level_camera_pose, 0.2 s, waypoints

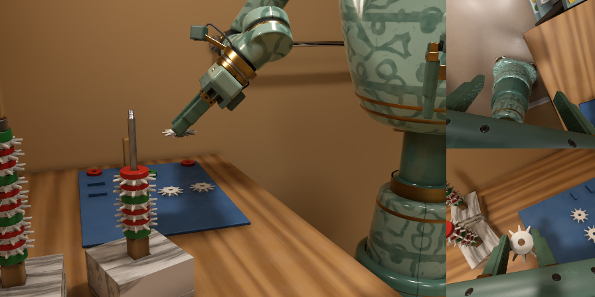R -72 174 747, -70 71 -6, -9 0 100, 35. L 325 111 557, 0 100 0, -95 0 30, 110. Base. Camera 393, 0 28 96, 100 -1 0
R482544437430571494491500600035 L581528389500600500405500530110 B500500500

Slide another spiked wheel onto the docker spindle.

R479534427431571486481500598000
